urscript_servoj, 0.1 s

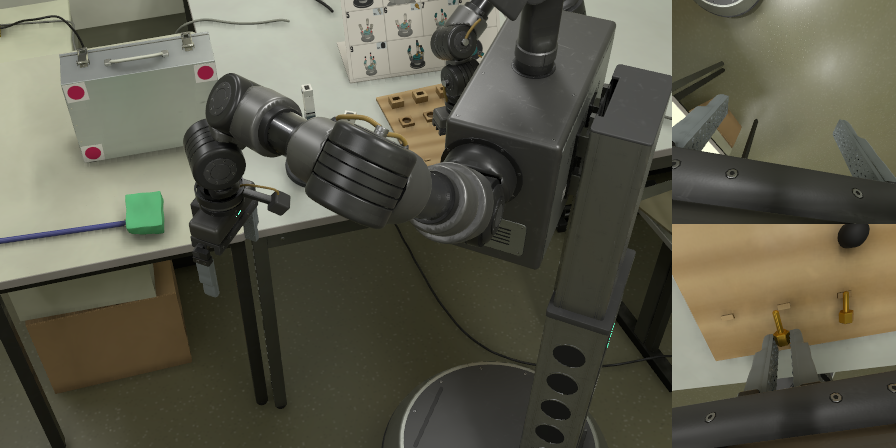R joints 72 65 -120 127 -54 -32 10, 282 -389 51, 0 0 -100, -73 -69 0, 15. L joints -3 135 13 122 -67 41 137, 359 455 484, 0 0 -100, 0 100 0, 110. Torso joints 773. Base. Camera -198 1213 1494, 31 -63 -71, -91 -42 -3
servoj([1.2521, 1.1374, -2.0879, 2.2139, -0.9451, -0.5666, 0.1672]) # right
rq_move(221) # right
servoj([-0.0589, 2.3574, 0.2203, 2.1303, -1.1744, 0.7082, 2.3943]) # left
rq_move(0) # left
set_torso([0.773])
set_base([0.000, 0.000, 0.0000])

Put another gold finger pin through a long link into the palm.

servoj([1.3474, 1.1091, -2.0535, 2.2125, -1.0483, -0.4741, 0.0838]) # right
rq_move(255) # right
servoj([-0.0617, 2.3580, 0.2206, 2.1280, -1.1737, 0.7081, 2.3933]) # left
